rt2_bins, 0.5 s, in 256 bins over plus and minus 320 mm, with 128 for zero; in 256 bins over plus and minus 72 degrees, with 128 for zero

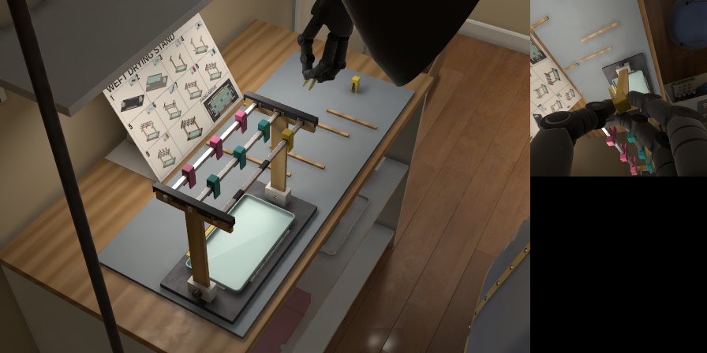R 664 -278 389, 20 26 -95, -84 54 -3, 5, tips 0 -15 176, 15 19 179, -15 6 176. Base. Camera 248 908 1318, 29 -64 -71, -91 -41 0

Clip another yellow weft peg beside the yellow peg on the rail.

0 131 185 136 127 140 128 255 128 128 128 128 128 128 128 128 128 128 128 128
